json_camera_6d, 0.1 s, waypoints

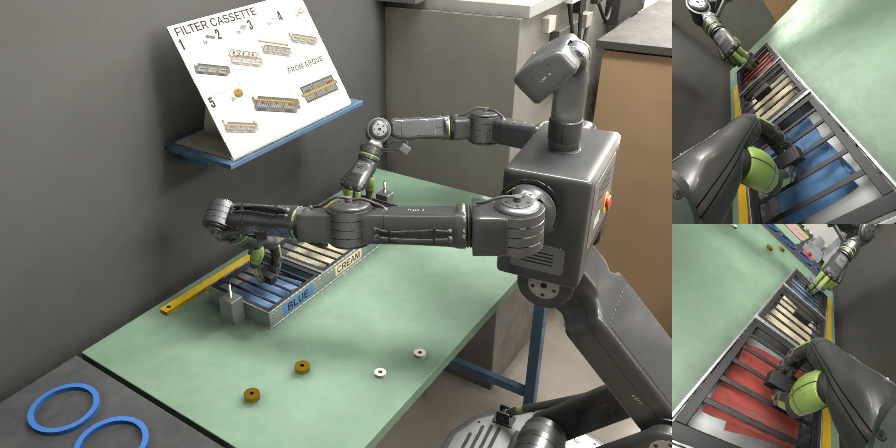R 72 -38 1858, 5 89 46, -62 39 -68, 18, tips 16 31 124, 24 64 125, 6 65 125, -10 43 56, -22 42 51. L -165 120 1590, 2 88 47, -62 38 -69, 18, tips 14 -31 124, 24 -64 126, 6 -64 125, -10 -43 56, -22 -42 51. Base. Camera 915, -5 -88 -48
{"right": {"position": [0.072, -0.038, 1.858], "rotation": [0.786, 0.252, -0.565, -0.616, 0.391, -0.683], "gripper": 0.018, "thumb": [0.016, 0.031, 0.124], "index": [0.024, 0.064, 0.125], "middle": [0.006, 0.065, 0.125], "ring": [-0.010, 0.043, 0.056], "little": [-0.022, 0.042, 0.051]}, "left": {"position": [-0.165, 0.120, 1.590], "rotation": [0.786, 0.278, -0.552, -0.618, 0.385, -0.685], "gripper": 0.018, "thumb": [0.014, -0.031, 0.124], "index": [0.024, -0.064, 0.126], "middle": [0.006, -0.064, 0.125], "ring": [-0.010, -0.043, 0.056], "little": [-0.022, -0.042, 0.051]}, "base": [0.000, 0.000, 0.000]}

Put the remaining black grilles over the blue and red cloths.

{"right": {"position": [0.072, -0.039, 1.858], "rotation": [0.792, 0.248, -0.558, -0.609, 0.394, -0.688], "gripper": 0.004, "thumb": [0.015, 0.033, 0.124], "index": [0.024, 0.063, 0.125], "middle": [0.006, 0.063, 0.124], "ring": [-0.010, 0.043, 0.056], "little": [-0.021, 0.041, 0.052]}, "left": {"position": [-0.165, 0.121, 1.590], "rotation": [0.784, 0.276, -0.556, -0.620, 0.383, -0.685], "gripper": 0.004, "thumb": [0.014, -0.033, 0.124], "index": [0.024, -0.064, 0.126], "middle": [0.006, -0.063, 0.125], "ring": [-0.010, -0.043, 0.056], "little": [-0.021, -0.041, 0.052]}, "base": [0.000, 0.000, 0.000]}
